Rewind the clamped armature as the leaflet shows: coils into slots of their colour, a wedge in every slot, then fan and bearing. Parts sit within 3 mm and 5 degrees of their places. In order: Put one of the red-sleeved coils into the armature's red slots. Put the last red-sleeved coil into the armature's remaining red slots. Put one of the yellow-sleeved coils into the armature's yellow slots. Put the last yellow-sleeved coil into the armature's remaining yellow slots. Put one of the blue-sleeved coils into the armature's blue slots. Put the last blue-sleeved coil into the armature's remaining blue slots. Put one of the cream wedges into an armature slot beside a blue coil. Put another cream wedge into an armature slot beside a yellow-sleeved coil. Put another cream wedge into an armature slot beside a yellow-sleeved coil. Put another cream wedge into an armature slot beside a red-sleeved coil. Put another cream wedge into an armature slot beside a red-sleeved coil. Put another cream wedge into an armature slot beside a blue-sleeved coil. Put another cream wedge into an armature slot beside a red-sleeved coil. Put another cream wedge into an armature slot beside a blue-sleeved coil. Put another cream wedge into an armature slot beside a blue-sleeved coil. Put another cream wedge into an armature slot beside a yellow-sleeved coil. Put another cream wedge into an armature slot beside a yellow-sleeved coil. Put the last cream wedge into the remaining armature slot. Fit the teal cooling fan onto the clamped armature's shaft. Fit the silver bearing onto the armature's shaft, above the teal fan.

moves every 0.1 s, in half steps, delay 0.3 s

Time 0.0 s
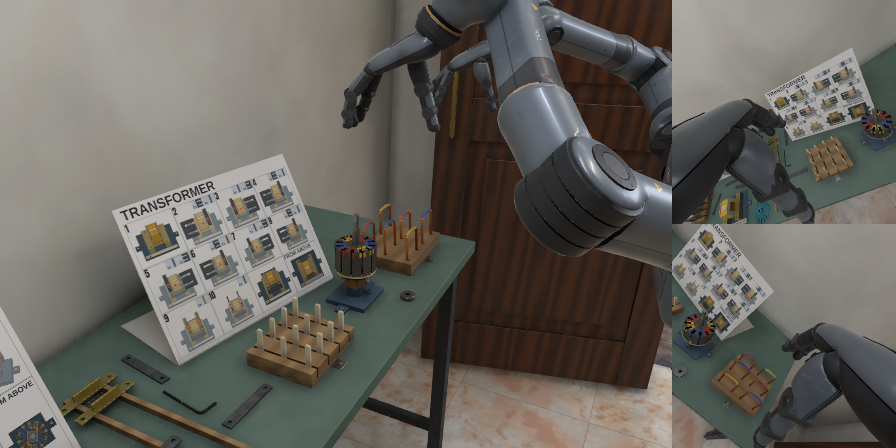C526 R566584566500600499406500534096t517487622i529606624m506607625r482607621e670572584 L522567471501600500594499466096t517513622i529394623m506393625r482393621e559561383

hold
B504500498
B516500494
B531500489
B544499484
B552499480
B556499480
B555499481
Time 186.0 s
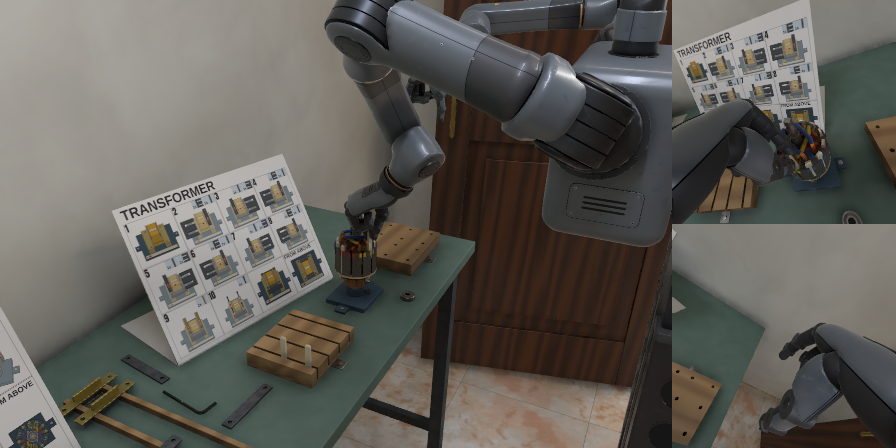C526 R550601614500600500418500557050t516501624i528591626m506544575r487540566e659541592 L515639523509597522598494483000t516461623i524447625m506455564r486457556e512528451

L500482500t500502500i500498500
L499464496500498500500t500502500i500498500
L493444483500488500500t500505500i500495500m500500501r500500501
L484434469500474500500t501510500i501490500m500501505r500501505
L472458450500454500500i501491500m500502507
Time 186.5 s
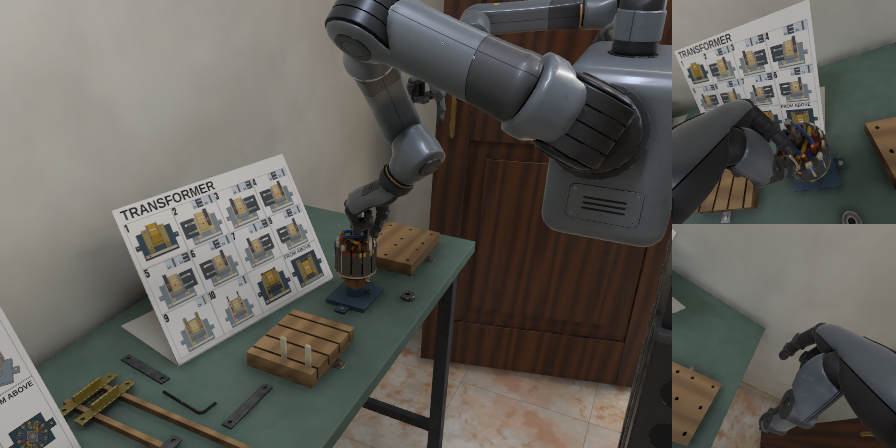C526 R550601614500600500418500557050t516501624i528591626m506544575r487540566e659541592 L515636523509597522598494484000t516463623i524445625m506455564r486457556e512526448

L460496433500436500500m500501507r500501505e500496485
L454518426500430500500i500497500m500500506r500501505e494508494
L454522426500428500500m500499504r500501505e491516492
L455524424499428498500
L455524424498428501500
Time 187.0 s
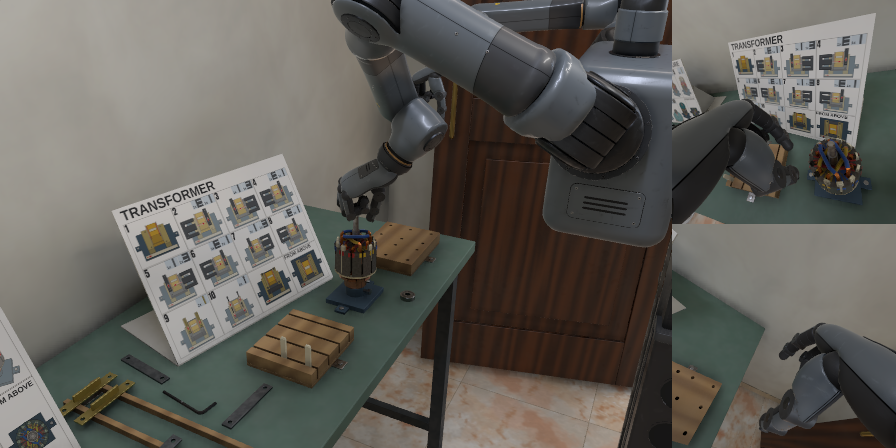C526 R551601614500600500418500557050t516501624i528591626m506544575r487540566e659541592 L509626512501597525598495517011t517473623i525435625m506457571r487459561e514521441

L455524424498428501500r500500501
L453524424500428500500
L455526428500430500500
L455532428498430501500
L456542432498432501500
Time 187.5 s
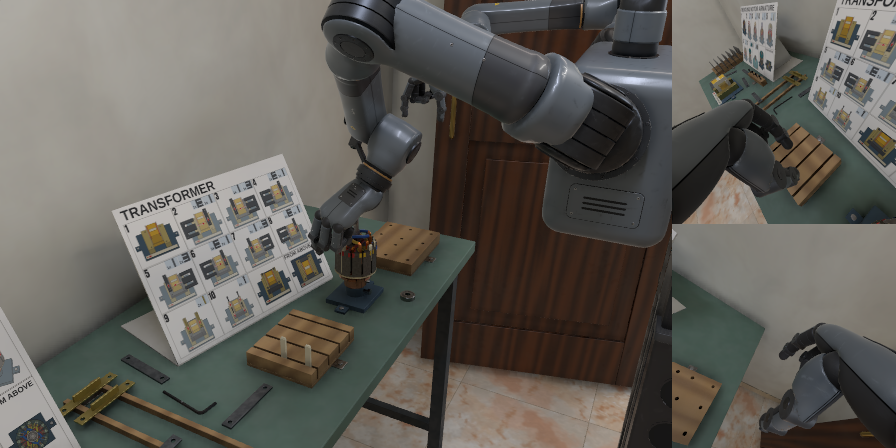C526 R551601614500600500418500557050t516501624i528591626m506544575r487540566e659541592 L496632491485597520566495575013t517474623i525433625m506456574r487460566e510527437

L459554435500438500500e486544494
L470564451500452500500
L479570467500468500500
L488556483500484500500
L496534493500494500500
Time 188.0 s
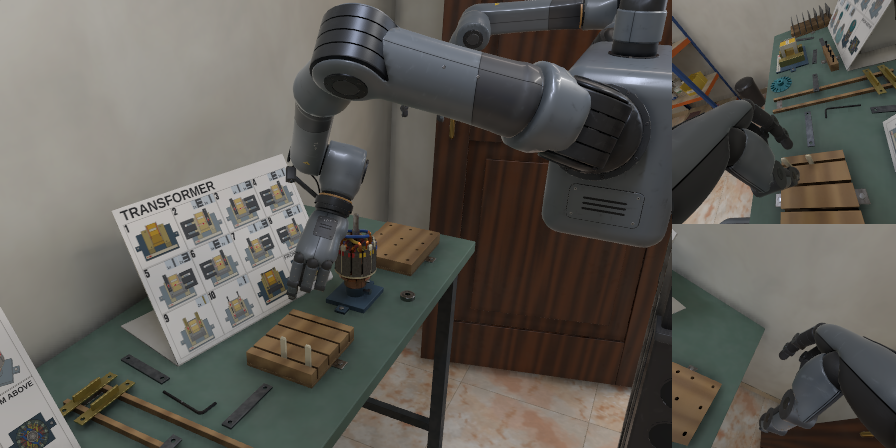C526 R550601614500600500418500557050t516501624i528591626m506544575r487540566e659541592 L484643472476597506507495600013t517474623i525433625m506456574r487460567e506537432

L502514499
L502504499
hold
hold
L494510502t500498500i500502500
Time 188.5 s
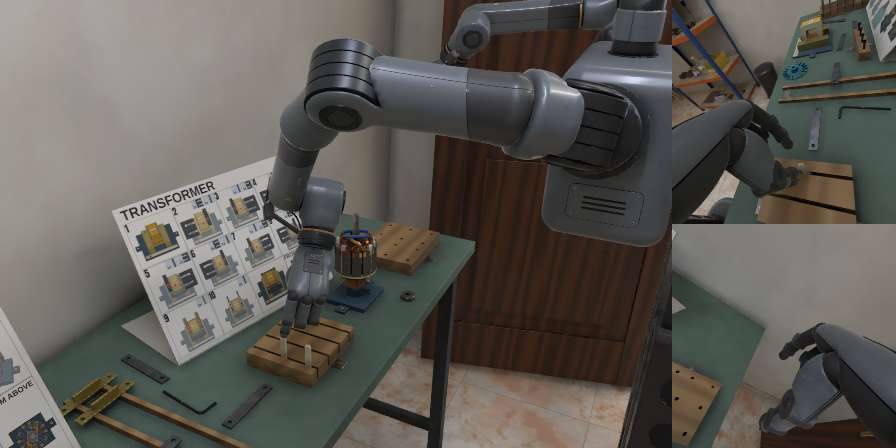C526 R550601614500600500418500557050t516501624i528591626m506544575r487540566e659541592 L481655467475597502491495599013t517474623i525433625m506456574r487460567e504546434

L488522502498500501500t500496500i499504500
L488530502t500496500
L492532500t500496500i499504500
L496526501t500497500i499504500
L500516500t500497500i500504500
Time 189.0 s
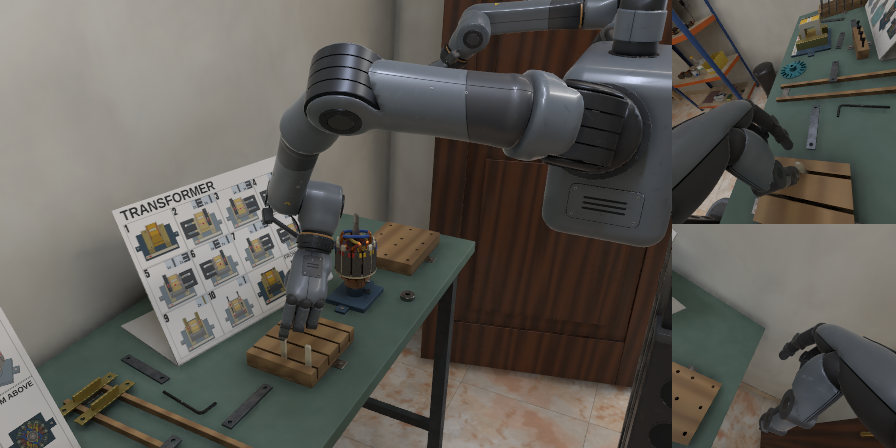C526 R550601614500600500418500557050t516501624i528591626m506544575r487540566e659541592 L480658467475597502491496600010t517472623i525435625m506456574r487460567e504548435

Lt500497500i499505500
L500502500t500496500i500505500
Lt500496500i500505500
Lt500496500i499505500
Lt500496500i500505500
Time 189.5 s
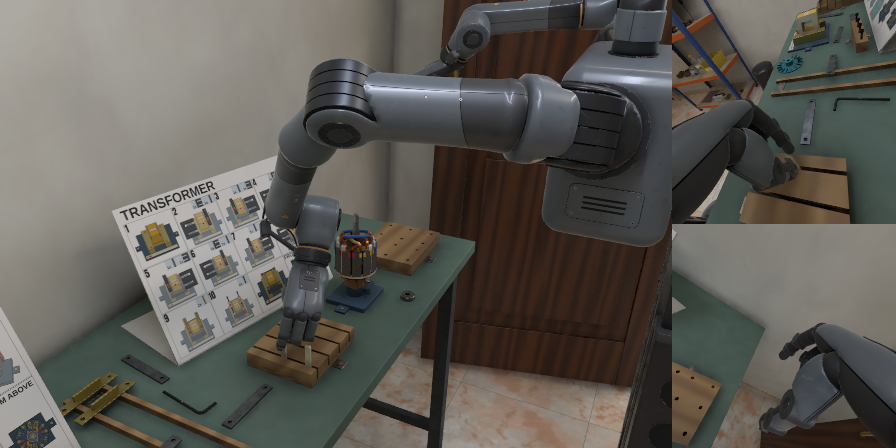C526 R550601614500600500418500557050t516501624i528591626m506544575r487540566e659541592 L479664467475597501491496600002t517467623i525441625m506456574r487460567e504552437

Lt500499500i500502499
Lt501496498i500505497m500500499r500500499
Lt501493497i499508496m500500497r500500497
L500498500
L500486500t501492498i499508497m500500497r500500497
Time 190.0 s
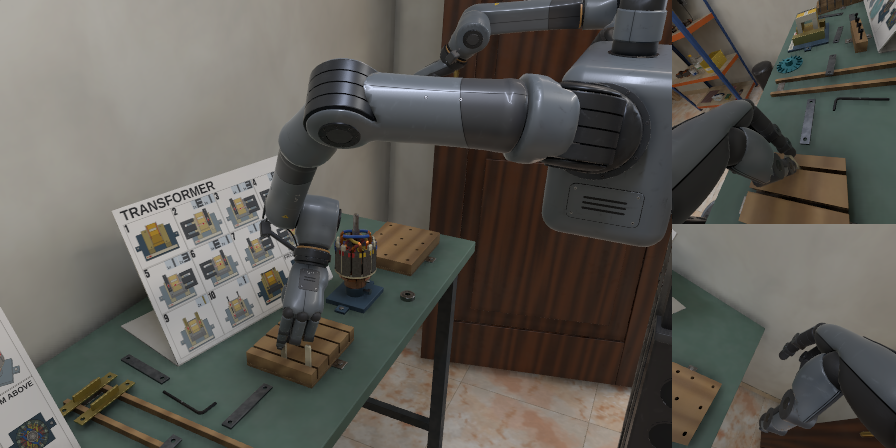C526 R550601614500600500418500557050t516501624i528591626m506544575r487540566e659541592 L478664467475597501491496600000t516463624i524446626m506456574r487460567e504552438

L500472500m500500497r500500497
L502448499m500500497r500500497
L502424499t502493498m500500497r500500497
L501400502500502500500
L504388505500508500500m500500497r500499497
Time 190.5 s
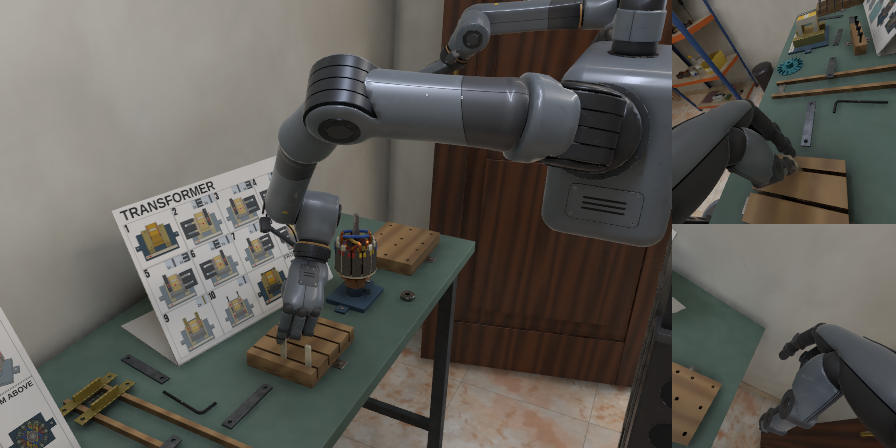C526 R550601614500600500418500557050t516501624i528591626m506544575r487540566e659541592 L478661467475597502491496600000t516462623i524448625m506456570r487460563e504550437

L512388517500524500500e525426473
L520398530498540501500m500500497r500499498
L527420540498554501500
L530442549498564501500
L531466553500570500500m500499499r500499499
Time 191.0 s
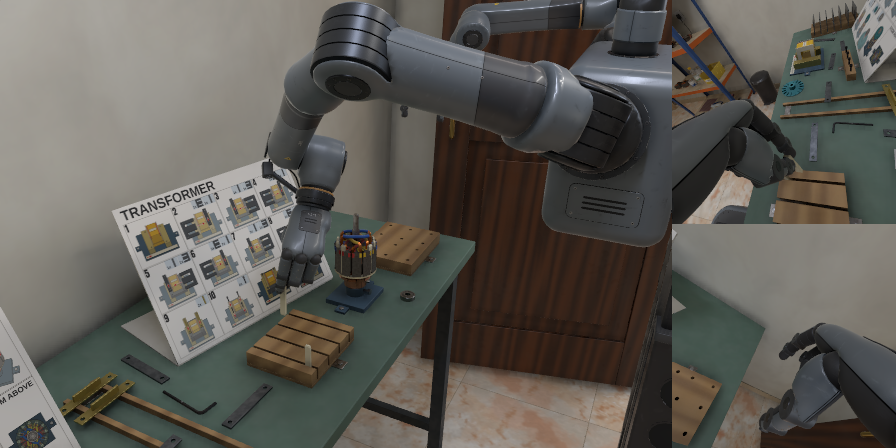C526 R550601614500600500418500557050t516501624i528591626m506544575r487540566e659541592 L480634469475597505500495600000t516462623i524448625m506456566r487459558e508533428

L532480555500574500500
L534490554500574500500e511478496
L534496554500572500500e510482497
L532498557500574500500e508490493
L532498557502574499500e507494487
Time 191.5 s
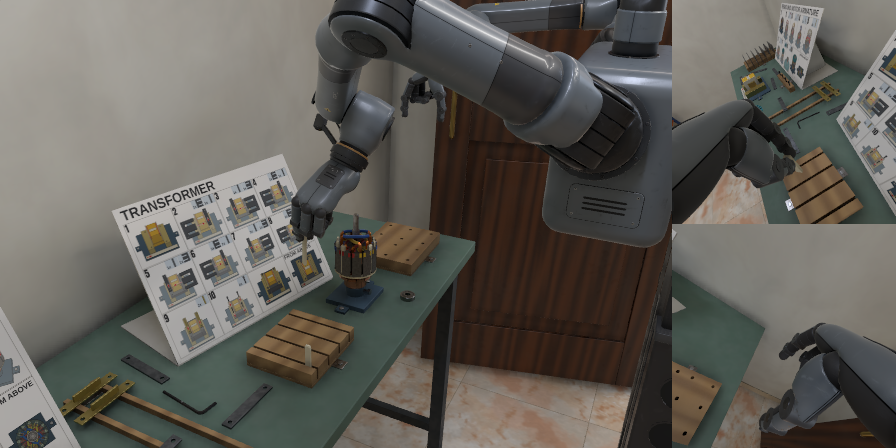C526 R550601614500600500418500557050t516501624i528591626m506544575r487540566e659541592 L488620483482597518558496581000t516462623i524448625m506455563r486457557e513522424

L532500555501572497500e505496488
L532500555499572498500
L532500557500572500500
L531500559502574499500
L531504559502574499500e497504499
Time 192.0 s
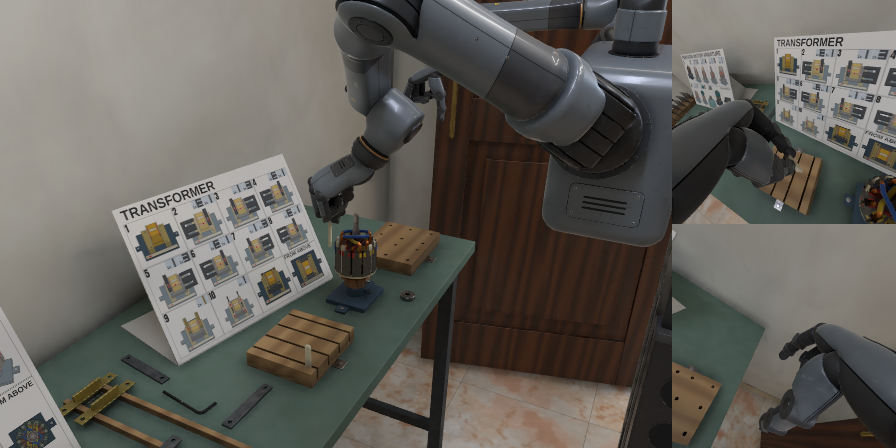C526 R550601614500600500418500557050t516501624i528591626m506544575r487540566e659541592 L498619499499597524597495524000t516462623i524448625m506455563r486457556e515519423

L530508556502572499500e495506510
L526522549501562497500e488514521
L521536540501548497500e484520528
L511538522501526497500
L502530508502508499500
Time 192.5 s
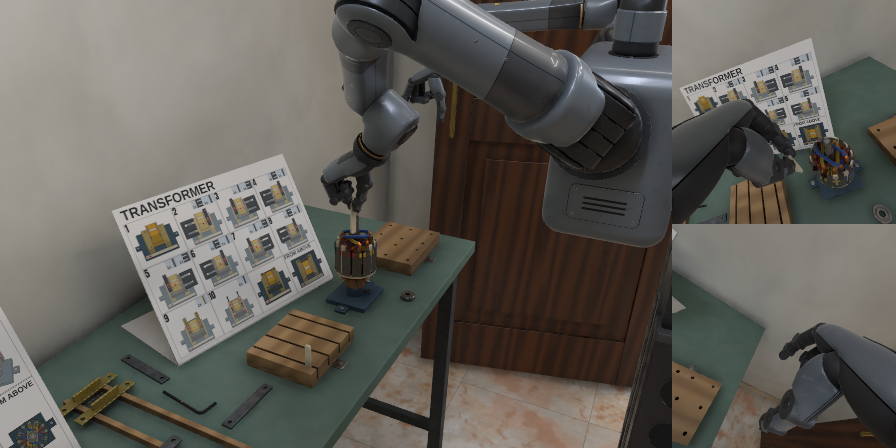C526 R550601614500600500418500557050t516501624i528591626m506544575r487540566e659541592 L508620515515597518590495456000t516462623i524448625m506455563r486457556e515520424

L498516501t503493498
hold
hold
hold
L500502500500500500500
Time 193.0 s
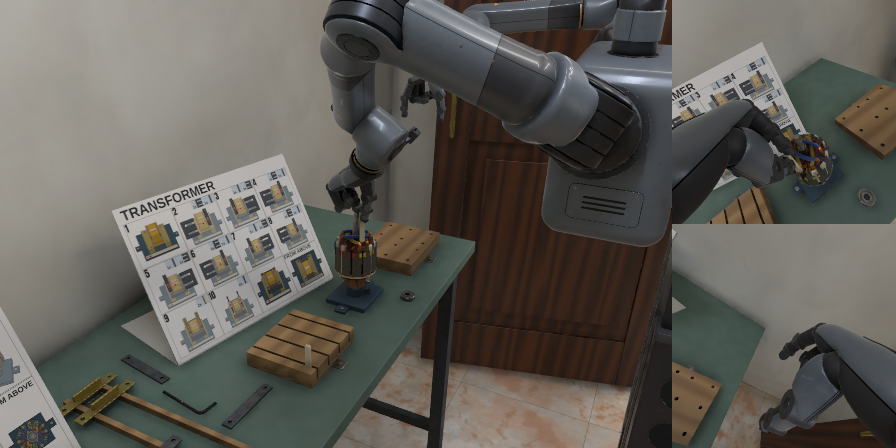C526 R550601614500600500418500557050t516501624i528591626m506544575r487540566e659541592 L511628520520597515577494436000t516462623i524448625m506455563r486457556e512524429

L503504501499502503500
L503504503497504505500
L503506501
L500510500
L500512500
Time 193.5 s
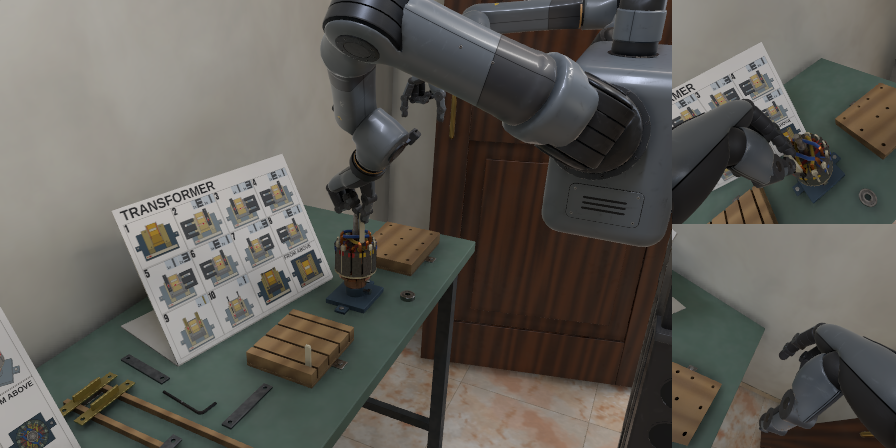C526 R550601614500600500418500557050t516501624i528591626m506544575r487540566e659541592 L511629520519597514577495436000t517462623i524448625m506455563r486457556e512524429

L500510500
L500510500
L500512500
L500512500
L500510500
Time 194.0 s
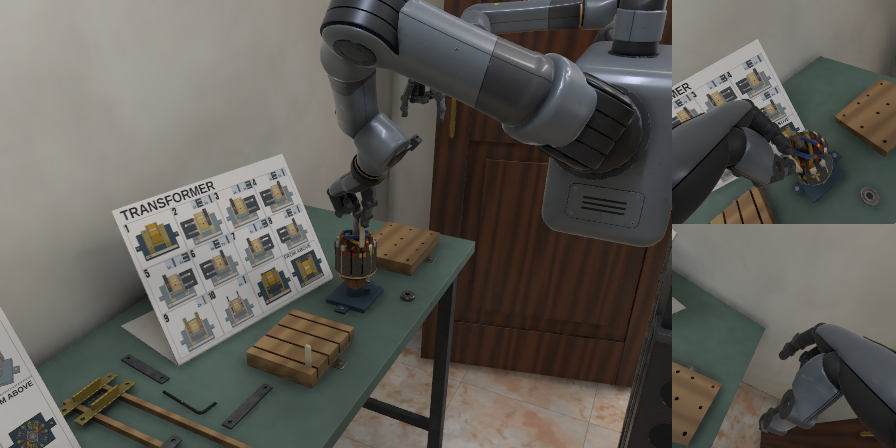C526 R550601614500600500418500557050t516501624i528591626m506544575r487540566e659541592 L511631520518597514576495435000t517462623i524447625m506455563r486457556e511526431

L500510500
L501510497
L501510497
L500512500
L500512500
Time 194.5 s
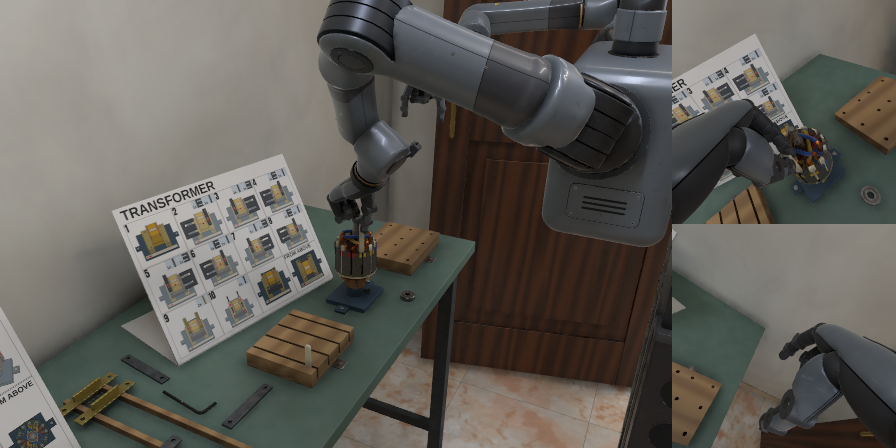C526 R550601614500600500418500557050t516501624i528591626m506544575r487540566e659541592 L511634520518597514576495435000t517462623i524447625m506455563r486457556e510528432

L500510500
L500510500
L500512500
L500512500
L500510500
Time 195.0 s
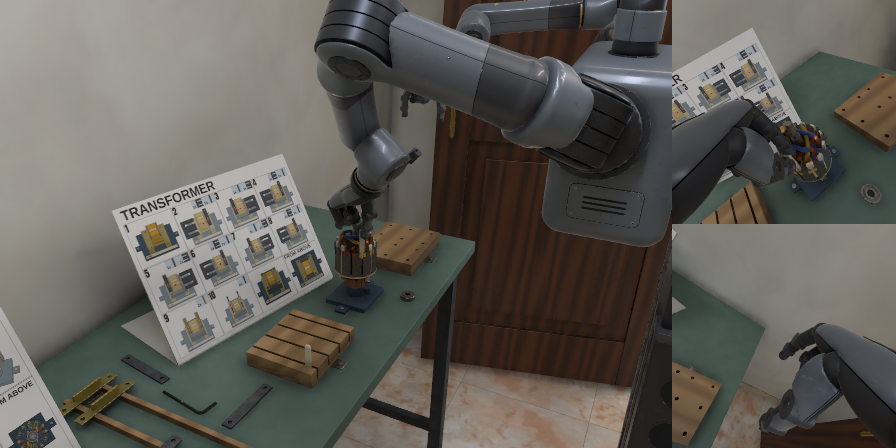C526 R550601614500600500418500557050t516501624i528591626m506544575r487540566e659541592 L511638520518597513576495435000t517462623i524447625m506455563r486457556e509531433

L500508500
L500506500
hold
hold
L500498500
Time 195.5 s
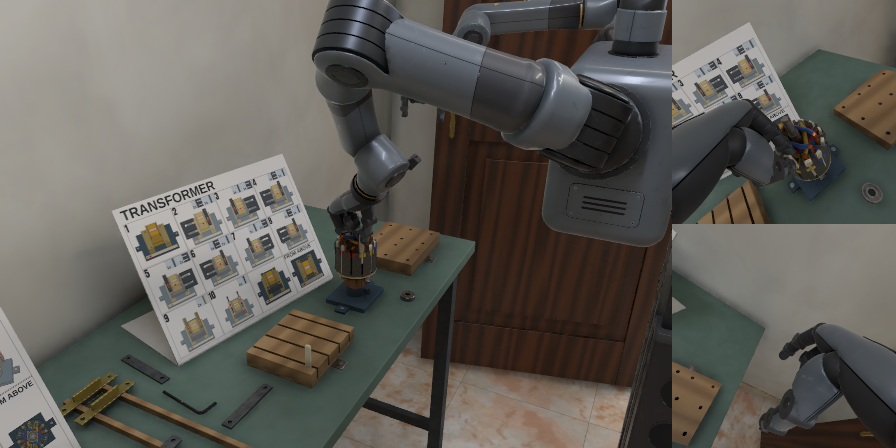C526 R550601614500600500418500557050t516501624i528591626m506544575r487540566e659541592 L511640520518597514576495435000t517462623i524447625m506455563r486457556e508533433

Lt501497499i500504499
L500498500t500501500i500499500
L500496500
L500482500t500502500i500498500
L501464496500498500500t500502500i500498500e512470492
L498438488499488503500t500504500i500496500e521452479
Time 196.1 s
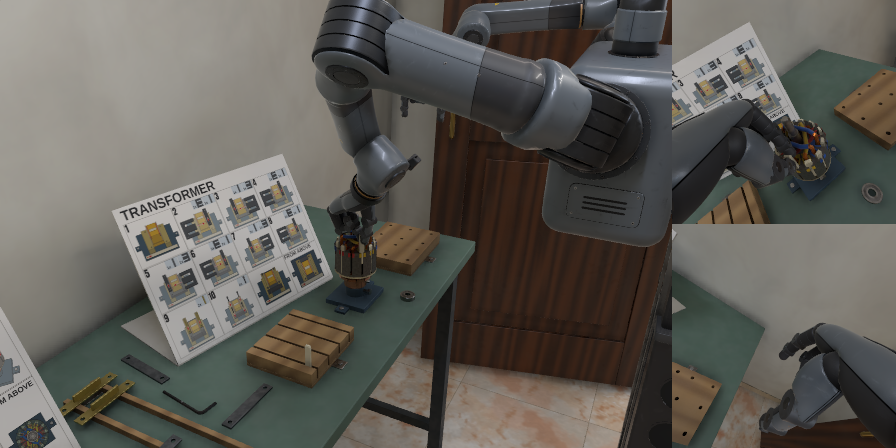C526 R550601614500600500418500557050t516501624i528591626m506544575r487540566e659541592 L511640520518597514576495435000t516463623i524446625m506455563r486457556e508533433

L495424476499474503500t500509500i501490500m500501505r500502504e525450467
L488450455495452506500t500509500i501489500m500500506r500501505e519468473
L481488439494432508500t501506500m500500506r500500506e507490496
L477510434492422509500m500500506r500501506e498502520
L475518434490420507500i500499500m500501505e492508536
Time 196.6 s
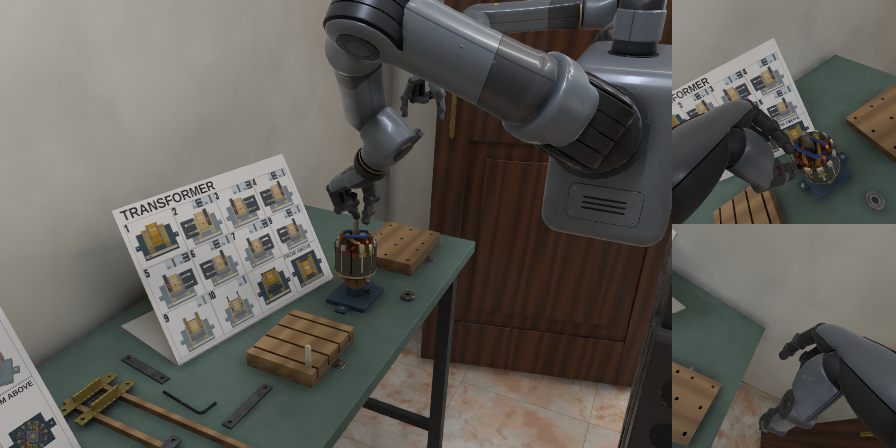C526 R550601614500600500418500557050t516501624i528591626m506544575r487540566e659541592 L510626517514598515585496448006t516470623i525439625m506456566r487459559e512524429

L477522434488420508500r500501503
L477522434487420506500m500500502
L477520434487418504500
L475520434486420502500
L473522433485420500500
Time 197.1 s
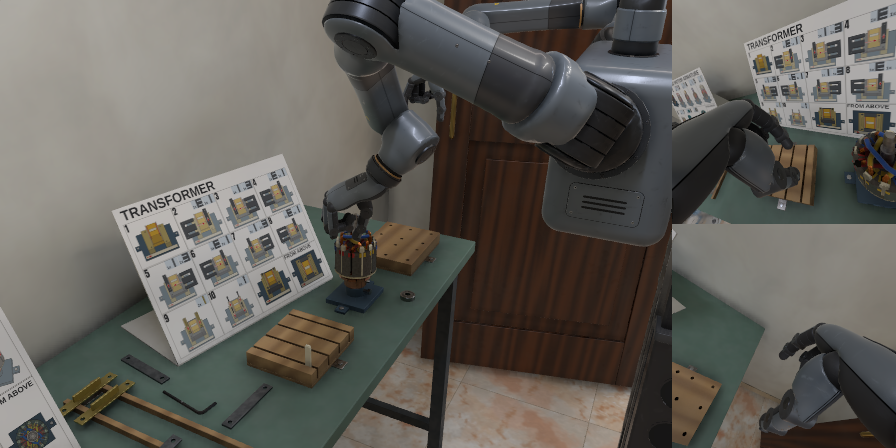C526 R550601614500600500418500557050t516501624i528591626m506544575r487540566e659541592 L503629498496599511598502518013t517474623i525433625m506456574r487460566e511524432

L473524433487420498500
L474526435488420495500e487536500
L474530435487422493500
L474538435489422493500
L475548439491428492500
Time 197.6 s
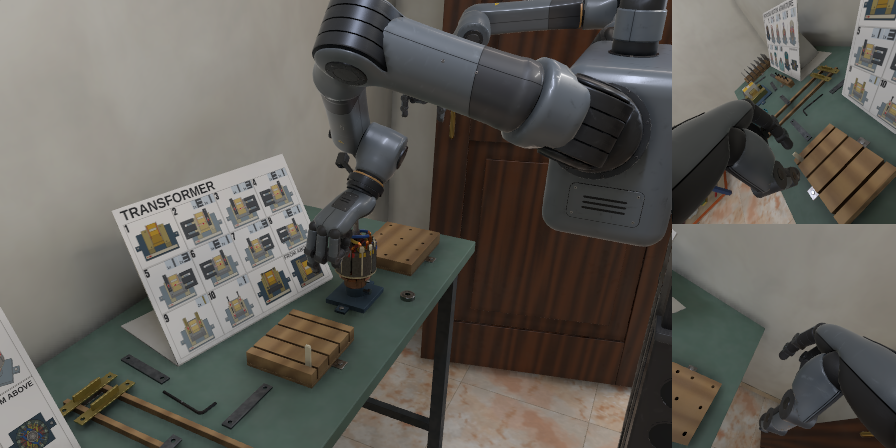C526 R550601614500600500418500557050t516501624i528591626m506544575r487540566e659541592 L496635480494600494559509580013t517474623i525433625m506456575r487460566e508533437

L478562448494442494500
L484566461496458495500
L493554479497476497500
L498534492
L500516500
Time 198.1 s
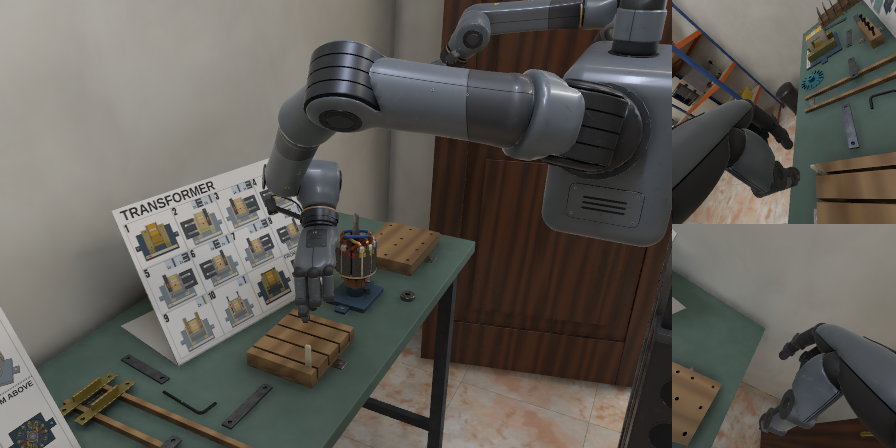C526 R550601614500600500418500557050t516501624i528591626m506544575r487540566e659541592 L490648464507599485500515599013t517474623i525433625m506456575r487460566e504546434

hold
hold
hold
L500512500502500499500t500496501i500506500
L500524500503498501500
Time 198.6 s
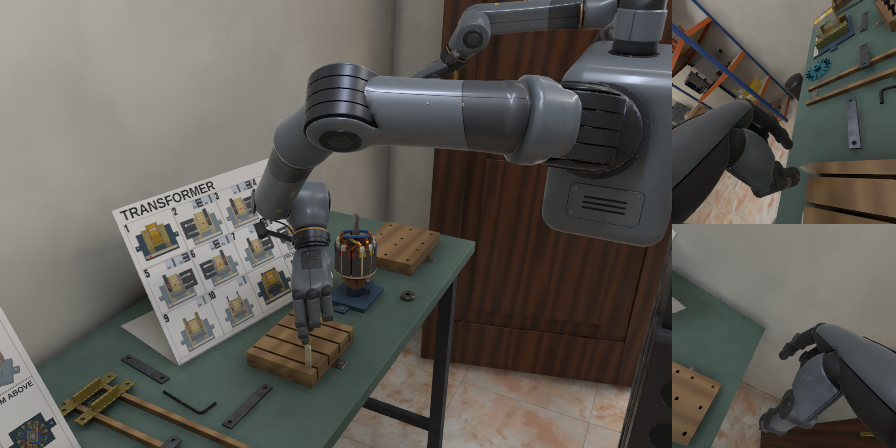C526 R551601614500600500418500557050t516501624i528591626m506544575r487540566e659541592 L489655462509598484493516598013t517474623i525433625m506456575r487460566e503553434

L500532500t500495500i500506500
L500534500t500494500i500506500
L500526500t499494500i499506500
L500516500t499495500i499507500
Lt500494499i500507499
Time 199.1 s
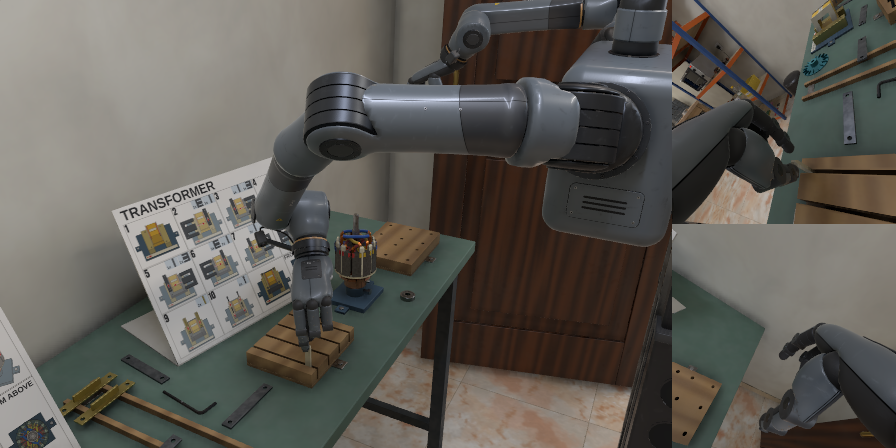C526 R550601614500600500418500557050t516501624i528591626m506544575r487540566e659541592 L489661462508599486492515599004t517469624i525440625m506456575r487460566e503557436

L500502500t500494499
Lt501499499
Lt501495499i500506498m500500499
Lt501492497i499510496m500500497r500500497
Li499509497
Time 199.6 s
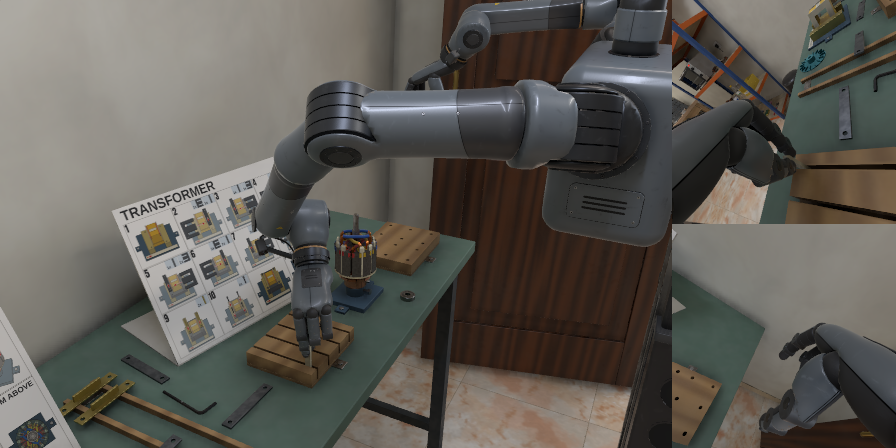C526 R550601614500600500418500557050t516501624i528591626m506544575r487540566e659541592 L489663462508599486492515599000t516463624i524447625m506456575r487460566e503559436

L500496500m500500497r500500497
L500486500t502492498m500500497r500500497
L500474500m500500497r500500497
L500450500
L501426497m500500497r500500497
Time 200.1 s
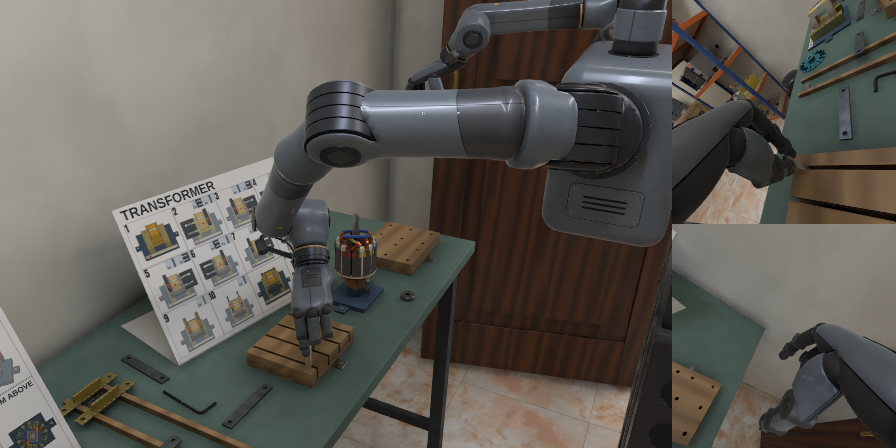C526 R550601614500600500418500557050t516501624i528591626m506544575r487540566e659541592 L489663462508599486492515599000t516463623i524448625m506456571r487460563e503559436

L503404501e507438477
L502390506e512432477
L506388519m500500497r500499498e514438485
L514392538499496498500e513450500
L520410563497490499500
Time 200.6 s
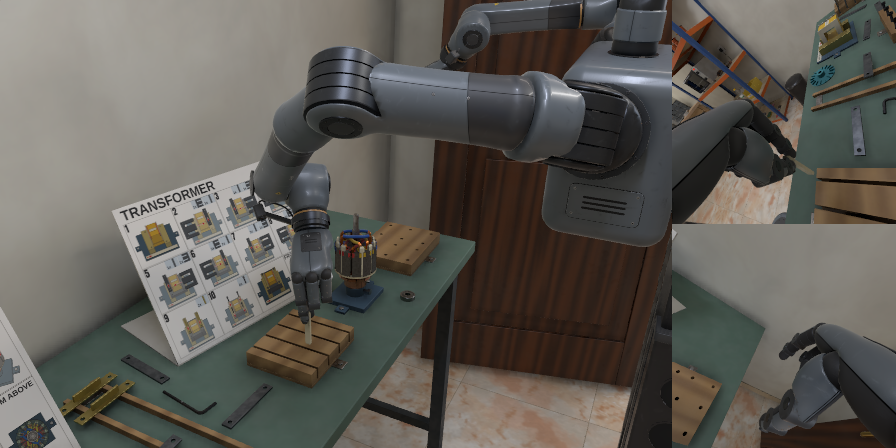C526 R550601614500600500418500557050t516501624i528591626m506544575r487540566e659541592 L489644462508599486492514599000t516463623i524448625m506456567r487460559e504548431

L525434587497488499500m500499499r500498499
L532464603499488498500e502498581
L534486611499486498500e509498598
L536496615500484500500e512514601
L536500615500484500500e515530596
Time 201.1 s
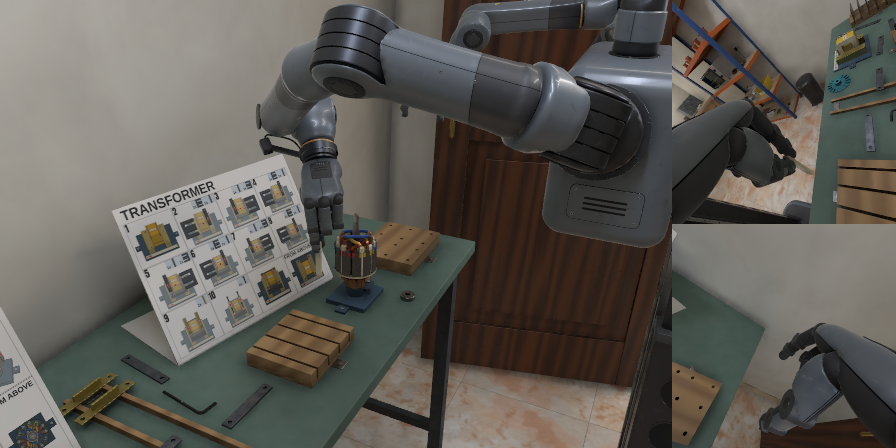C526 R550601614500600500418500557050t516501624i528591626m506544575r487540566e659541592 L494619478509599486485515598000t516463623i524448625m506455564r486458556e507536435

L535506613500486500500
L533512607502486499500
L529530585502488499500
L519548561502492499500
L510548532
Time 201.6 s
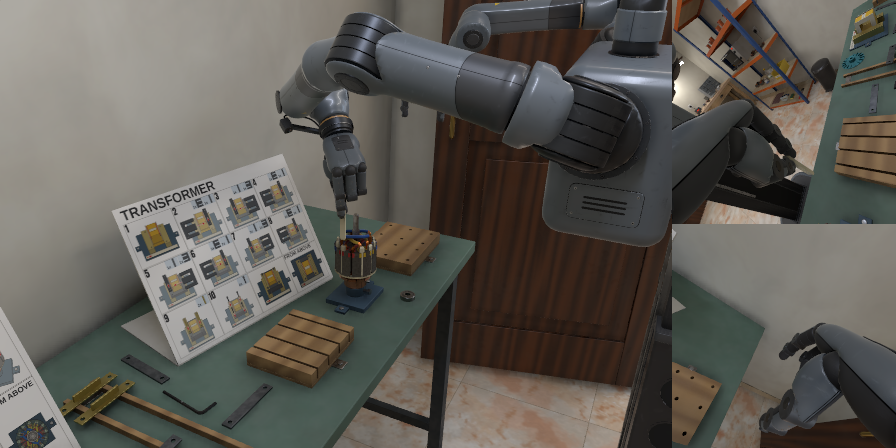C526 R550601614500600500418500557050t516501624i528591626m506544575r487540566e659541592 L504619509511598486472516595000t516463623i524448625m506455564r486457556e511541462

L502534508
L499518498
L499506498
hold
hold
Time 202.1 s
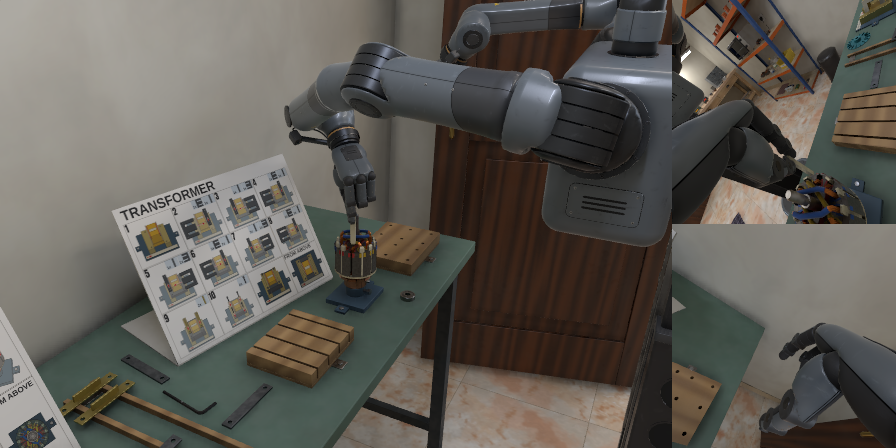C526 R550601614500600500418500557050t516501624i528591626m506544575r487540566e659541592 L508629521512598488467516593000t516463623i524448625m506455564r486457556e516553475

hold
L498502501499498503500
L498504501497496503500
L500508500
L500510500498498501500
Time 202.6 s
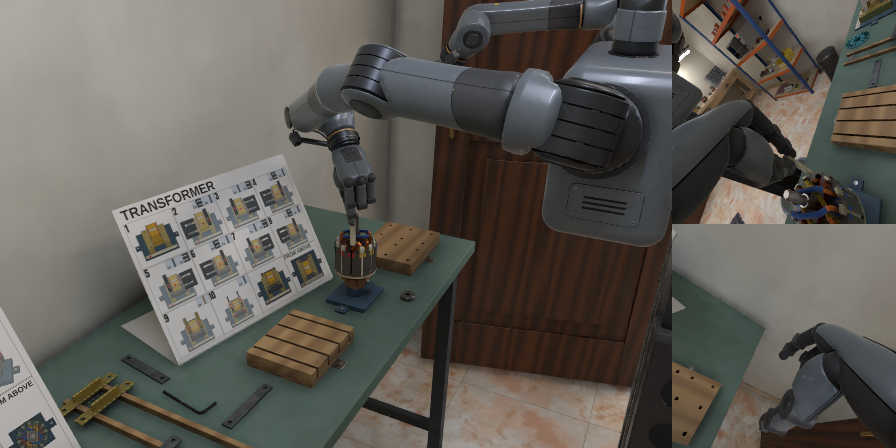C526 R550601614500600500418500557050t516501624i528591626m506544575r487540566e659541592 L508629521512599488467515593000t516463623i524448625m506455564r486457556e516553475

L500512500
L500512500
L499510498
L499510498
L500510500
